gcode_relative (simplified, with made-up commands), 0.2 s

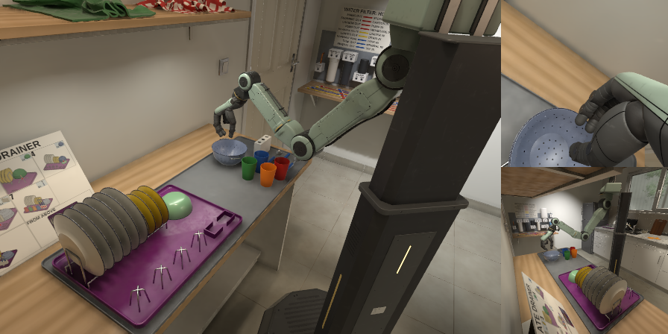R 559 389 137, -12 -11 -99, 71 69 -16, 26, tips 19 34 149, 31 79 150, 8 79 150, -13 48 80. Base. Camera -664 594 726, 83 -22 -52, -21 -97 9

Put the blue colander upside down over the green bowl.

G91 G1 X16.5 Y16.9 Z-19.6 A-2.6 B2.6 C0.4 S26.0
